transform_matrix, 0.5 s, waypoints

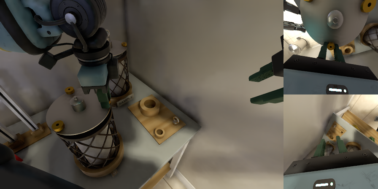R 433 -128 1177, 47 15 -87, -86 -12 -49, 36. L 388 195 1087, 0 -1 -100, 93 38 0, 23. Base. Head 18 44. Camera 175 25 1353, 68 22 -70, 31 -95 0
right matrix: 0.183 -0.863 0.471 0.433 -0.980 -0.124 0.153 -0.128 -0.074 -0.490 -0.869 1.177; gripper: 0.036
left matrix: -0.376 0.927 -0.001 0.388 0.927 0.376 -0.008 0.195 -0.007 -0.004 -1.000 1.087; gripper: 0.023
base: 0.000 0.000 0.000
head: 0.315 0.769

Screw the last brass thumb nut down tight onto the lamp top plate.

right matrix: 0.183 -0.863 0.471 0.434 -0.980 -0.124 0.153 -0.127 -0.073 -0.489 -0.869 1.176
left matrix: 0.660 0.751 0.001 0.388 0.751 -0.660 -0.006 0.196 -0.004 0.005 -1.000 1.087; gripper: 0.014
head: 0.313 0.769
